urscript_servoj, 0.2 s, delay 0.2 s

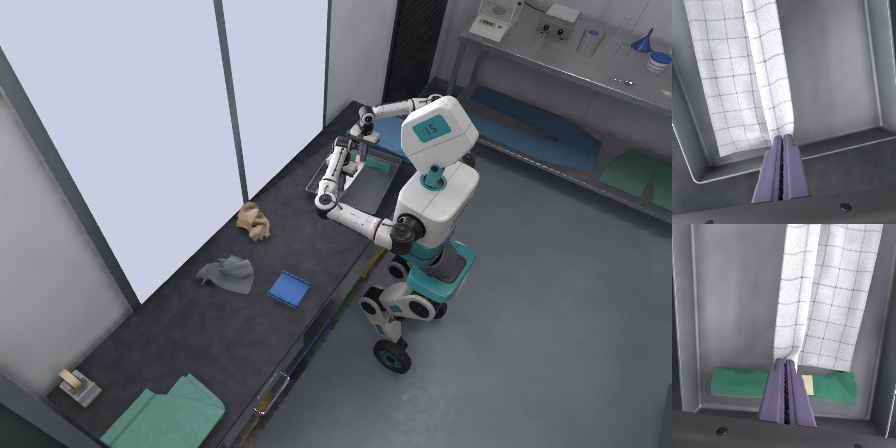R joints 106 41 -109 89 104 -84 -52, 502 -234 85, -4 0 -100, 99 12 -4, 2. L joints 86 8 -78 79 85 -100 -12, 471 -6 87, -3 0 -100, -99 -12 3, 2. Torso joints 252. Base. Camera -290 1231 1639, 33 -53 -78, -81 -58 6
servoj([1.8574, 0.7173, -1.9045, 1.5591, 1.8118, -1.4627, -0.9014]) # right
rq_move(252) # right
servoj([1.4929, 0.1419, -1.3695, 1.3824, 1.4874, -1.7517, -0.2179]) # left
rq_move(252) # left
set_torso([0.252])
set_base([0.000, 0.000, 0.0000])

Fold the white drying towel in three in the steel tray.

servoj([1.8088, 0.6217, -1.8971, 1.3741, 1.8209, -1.4637, -0.9855]) # right
rq_move(255) # right
servoj([1.4940, 0.1013, -1.3768, 1.2149, 1.4668, -1.7328, -0.3441]) # left
rq_move(255) # left
